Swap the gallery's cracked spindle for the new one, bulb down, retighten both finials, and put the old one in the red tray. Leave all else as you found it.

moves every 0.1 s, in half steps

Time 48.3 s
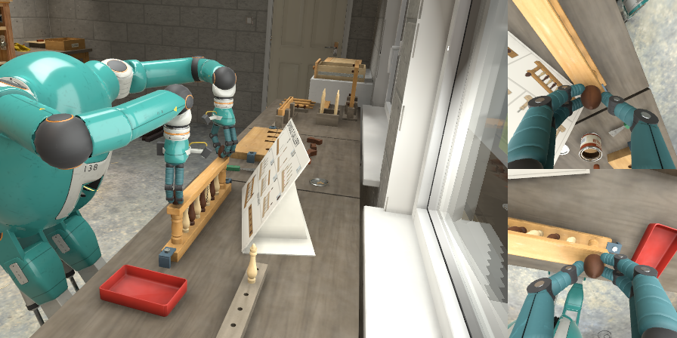C521 R457611493500600500502500400020t500481645i512519646m488518646e420561429 L479613584500600500432500573021t500520645i512481646m488482647e451557654

R500500500500492500500t500516494i500487496m500488496 L500500500500490500500
R500498500500450500500t500515494 L500498500500450500500t500484494i500512496m500513495
R498498500500406500500 L500498500500406500500
R498498500500386500500 L500498498498386500500
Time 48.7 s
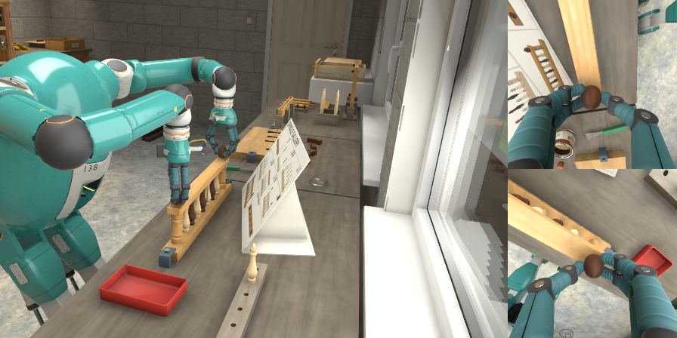C521 R457611493499600500537500407020t500481645i512519646m488518646e420562429 L478613584500600500410500544020t500519645i512482646m488482646e451557654

R500498500500382500500e500496500 L500498498498382498500
R500498500500380500500 L500498500500382498500
R500498500502380500500 L502498500500382500500e502488496
R500498500502382500500 L502498500500382500500
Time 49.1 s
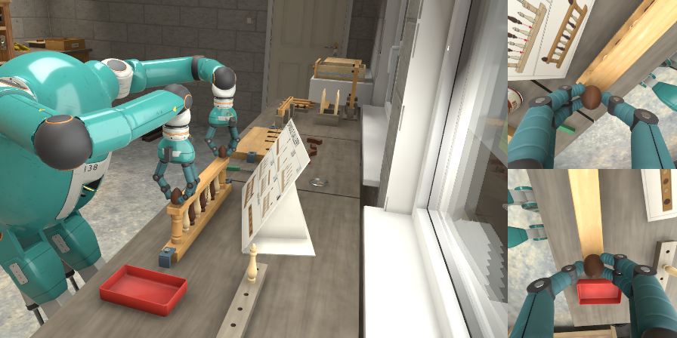C521 R457611493500600500596500471020t500481645i512519646m488518646e419562429 L478613584500600500409500458020t500520645i512482646m488482646e451556654

R500498500500382500500 L502498500500382500500
R500498500500382500500 L502498500498380500500
R500496502500382500500 L502498500498380498500
R500496502500382500500e500496500 L502496500500382498500
